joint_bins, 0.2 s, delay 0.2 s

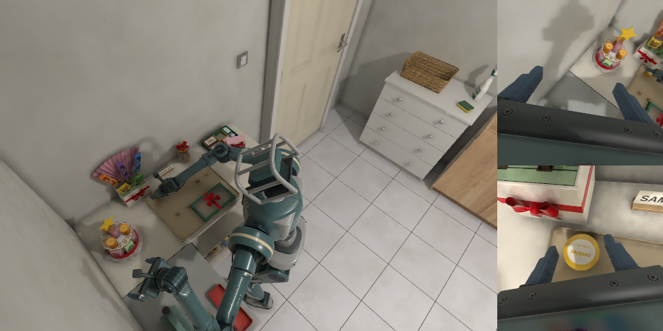R joints 82 2 -107 53 -127 53 75, 683 -17 54, 65 -3 -76, -5 -100 0, 72. L joints -15 80 72 116 -92 101 18, 354 481 435, 74 3 -67, 5 -100 0, 110. Torso joints 384. Base. Camera -77 654 1494, 19 -57 -80, -94 -34 2

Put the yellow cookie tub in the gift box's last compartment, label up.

128 128 128 128 128 128 128 127 128 128 128 128 128 128 128 255 128 128 128 128
